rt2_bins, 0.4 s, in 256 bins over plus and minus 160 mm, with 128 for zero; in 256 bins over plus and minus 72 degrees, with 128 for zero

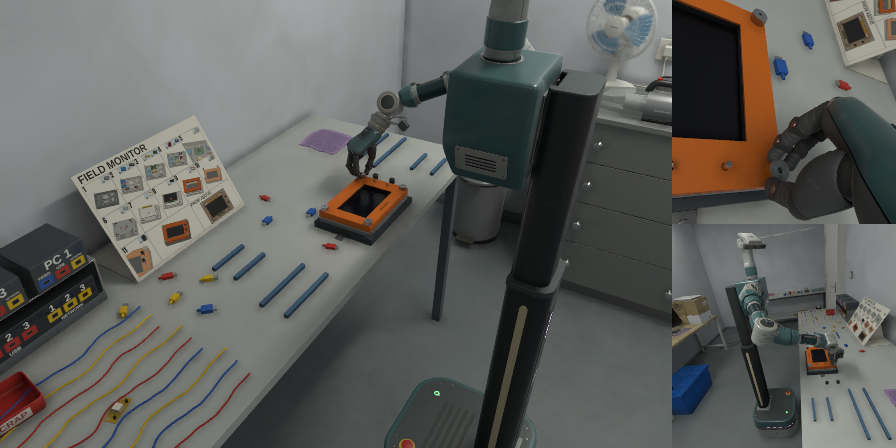R 497 -275 870, 0 0 -100, 50 86 -1, 12, tips 15 34 124, 24 61 126, 6 62 125, -10 42 57, -22 42 51. Base. Camera -233 1048 1715, 44 -70 -57, -85 -52 -2

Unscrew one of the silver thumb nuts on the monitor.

0 130 128 128 128 127 205 255 128 128 128 128 128 128 128 128 128 128 128 128 128 128 128 128 128 128
